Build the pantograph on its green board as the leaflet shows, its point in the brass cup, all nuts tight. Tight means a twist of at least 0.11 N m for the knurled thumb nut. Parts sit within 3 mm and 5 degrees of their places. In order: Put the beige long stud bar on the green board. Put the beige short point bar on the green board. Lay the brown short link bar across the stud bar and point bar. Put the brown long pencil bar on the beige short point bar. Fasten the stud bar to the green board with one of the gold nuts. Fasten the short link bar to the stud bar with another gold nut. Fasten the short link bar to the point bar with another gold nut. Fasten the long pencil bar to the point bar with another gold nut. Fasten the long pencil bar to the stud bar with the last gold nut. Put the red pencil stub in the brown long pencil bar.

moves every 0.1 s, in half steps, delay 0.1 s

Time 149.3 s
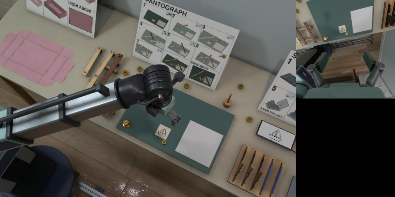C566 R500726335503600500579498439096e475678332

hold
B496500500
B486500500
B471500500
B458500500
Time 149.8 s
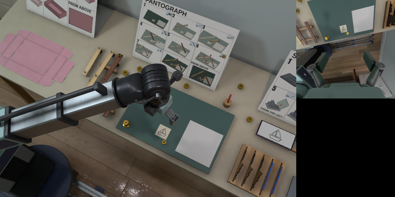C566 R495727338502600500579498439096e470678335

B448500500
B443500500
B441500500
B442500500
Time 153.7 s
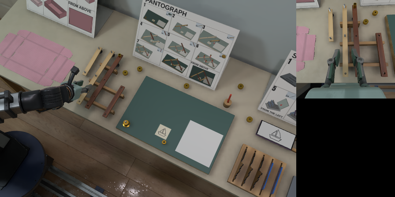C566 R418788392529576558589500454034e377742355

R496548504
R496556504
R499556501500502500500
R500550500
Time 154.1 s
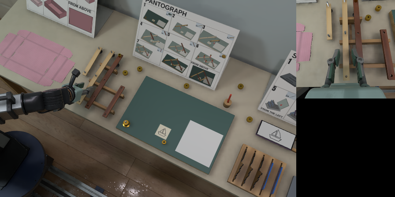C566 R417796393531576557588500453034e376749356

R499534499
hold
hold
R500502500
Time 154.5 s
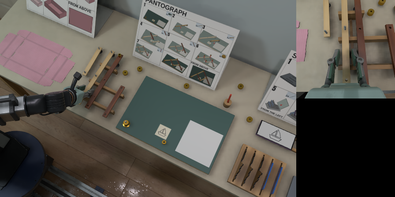C566 R417800393531576557588500453034e376752356

R500500500500500500466
hold
hold
hold
hold
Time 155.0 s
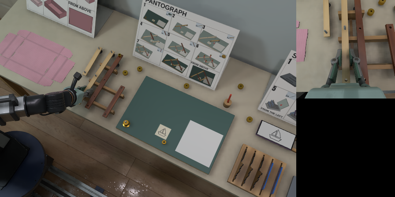C566 R417800393531576557588500453019e376752356

hold
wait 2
R501482499
R506460497500502500500
R521432488500508500500
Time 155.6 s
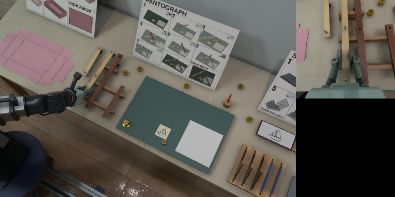C566 R417799393531576557588500453019e376752356

R543418476500514500500
R576428458500526500500
R605450442501536499500
R626474429501542499500
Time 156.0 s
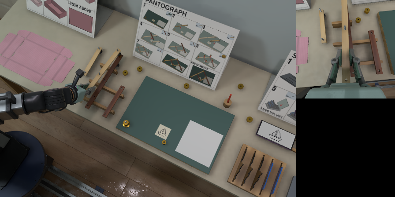C566 R427786387537577553582500443019e382741353

R636488422501546499500
R640494421500546500500
R642498420500548500500
R642500420499548499500
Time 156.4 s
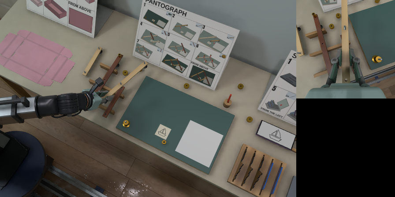C566 R449785375549576542565501424019e397740348

R640502418500548497500
R632510424500544497500
R615522432500540500500
R582534452500528500500
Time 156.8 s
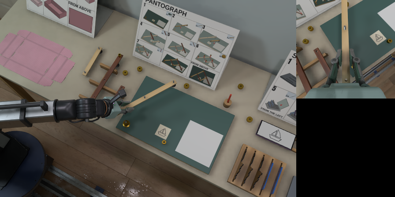C566 R470786363558576529545501411019e413742344

R547542471499518499500
R520534489
hold
hold
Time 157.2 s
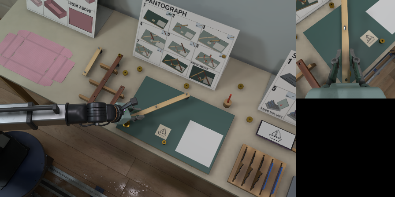C566 R476792359560576524538500407019e417746344

R500502500
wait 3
R500502500
R501504499
R501508499
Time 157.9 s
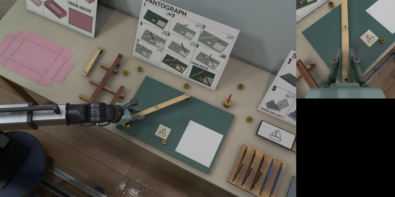C566 R476792359560576524537500407019e417747344

R501510499
R500510500
R500512500
R500516500
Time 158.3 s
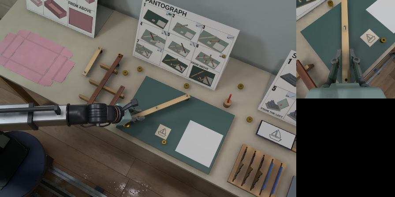C566 R477794359560576524537500407019e417748344

R500520500
R500520500
R500518500
hold
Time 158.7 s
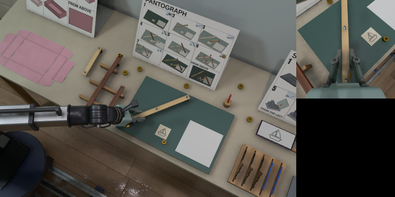C566 R477797359560576524537500407019e418751344

hold
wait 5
R500500500501500501515
hold
hold
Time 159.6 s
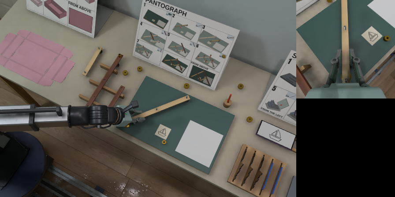C566 R477798359560576524537500407019e418751344

hold
hold
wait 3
R499482501
R493462507500498500500
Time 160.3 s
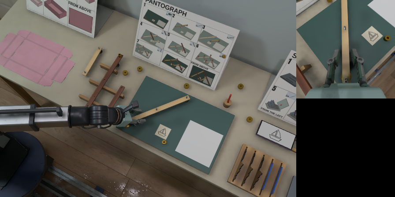C566 R477798359560576525537501407034e418751344

R475446529500490500500
R455442557499482501500
R432458588497474503500
R414476610496466504500
